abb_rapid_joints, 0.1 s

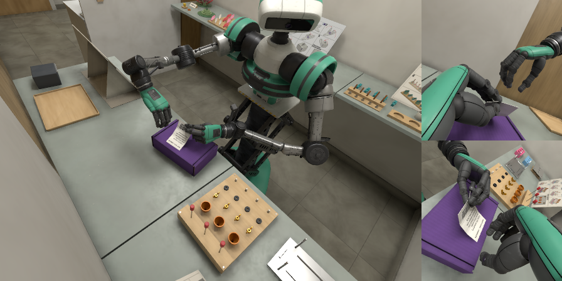R joints 79 20 -47 59 91 -97 -68, 581 -87 985, 1 1 -100, -20 98 0, 30, tips 15 25 125, 21 69 125, 4 69 125, -12 70 122, -27 72 109. L joints 23 37 -53 119 124 34 -32, 498 -20 951, 52 -82 -21, -81 -40 -44, 0, tips 15 -39 123, 24 -50 125, 7 -52 124, -10 -42 57, -22 -42 52. Torso joints 239. Base. Camera 896 490 1574, -50 -47 -73, -76 65 11
T_ROB_R: MoveAbsJ [78.9,20.3,-46.8,59.1,90.6,-96.8,-67.6], vmax, fine, tool0;
T_ROB_R: g_MoveTo 29.6;
T_ROB_R: Set_thumb [14.6,24.7,124.6];
T_ROB_R: Set_index [20.7,69.3,125.4];
T_ROB_R: Set_middle [4.0,69.4,125.4];
T_ROB_R: Set_ring [-12.2,70.0,121.6];
T_ROB_R: Set_little [-27.2,71.9,109.3];
T_ROB_L: MoveAbsJ [22.9,36.8,-53.1,118.8,123.7,33.8,-31.5], vmax, fine, tool0;
T_ROB_L: g_MoveTo 0.0;
T_ROB_L: Set_thumb [14.7,-39.3,123.4];
T_ROB_L: Set_index [24.1,-50.1,125.1];
T_ROB_L: Set_middle [6.6,-51.8,124.4];
T_ROB_L: Set_ring [-9.8,-42.3,57.1];
T_ROB_L: Set_little [-22.0,-41.7,52.2];
Set_torso [238.9];
Set_base [0.0,0.0,0.0];

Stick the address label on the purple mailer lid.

T_ROB_R: g_MoveTo 30.0;
T_ROB_R: Set_thumb [14.7,23.8,124.9];
T_ROB_R: Set_index [20.7,69.5,125.4];
T_ROB_R: Set_middle [4.0,69.1,125.6];
T_ROB_R: Set_little [-27.2,71.8,109.3];
T_ROB_L: MoveAbsJ [23.0,36.8,-53.1,118.8,123.7,33.7,-31.5], vmax, fine, tool0;
T_ROB_L: Set_thumb [15.3,-45.3,121.4];
T_ROB_L: Set_index [23.1,-48.0,123.8];
T_ROB_L: Set_middle [6.2,-48.2,122.6];
T_ROB_L: Set_ring [-9.8,-42.4,56.9];
T_ROB_L: Set_little [-21.7,-41.7,52.1];
Set_base [0.0,0.1,0.0];
